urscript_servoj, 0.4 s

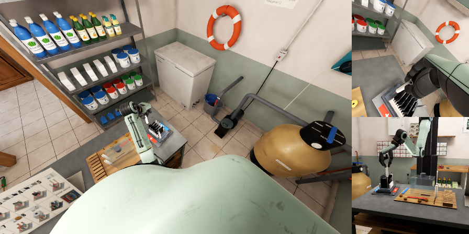R joints 15 19 104 -25 -94 36, 615 -222 234, 0 0 -100, 50 -86 0, 5, tips 19 42 148, 31 67 150, 8 67 150, -13 51 68. Torso joints 831. Base. Camera 84 -49 940, 43 -39 -82, -67 -74 0
servoj([0.2686, 0.3251, 1.8161, -0.4336, -1.6416, 0.6327])
rq_move(243)
set_thumb([0.019, 0.042, 0.148])
set_index([0.031, 0.067, 0.150])
set_middle([0.008, 0.067, 0.150])
set_ring([-0.013, 0.051, 0.068])
set_torso([0.831])
set_base([0.000, 0.000, 0.0000])

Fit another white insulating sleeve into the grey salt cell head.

servoj([0.2636, 0.2706, 1.7242, -0.4356, -1.5109, 0.6974])
rq_move(255)
set_thumb([0.020, 0.050, 0.146])
set_index([0.030, 0.062, 0.148])
set_middle([0.008, 0.064, 0.148])
set_ring([-0.013, 0.052, 0.067])
set_base([0.000, 0.000, 0.0001])
